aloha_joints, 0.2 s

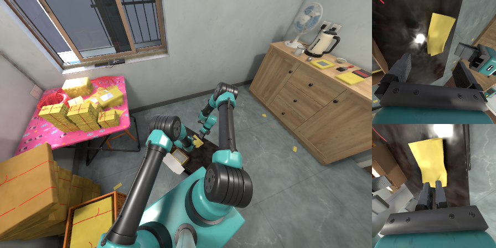R joints 42 69 87 9 33 -56, 427 -496 500, -6 50 -87, 10 -86 -50, 11. L joints -49 95 90 -19 -18 75, 410 -360 541, 6 -54 -84, 11 -83 55, 94. Camera 30 -42 1492, 48 -34 -81, -58 -82 0
[-0.854, 1.650, 1.568, -0.337, -0.306, 1.303, 0.99, 0.739, 1.201, 1.521, 0.152, 0.584, -0.981, 0.12]

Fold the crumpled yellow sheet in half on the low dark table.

[-0.862, 1.578, 1.636, -0.335, -0.302, 1.310, 1.00, 0.736, 1.156, 1.563, 0.141, 0.577, -0.968, 0.36]
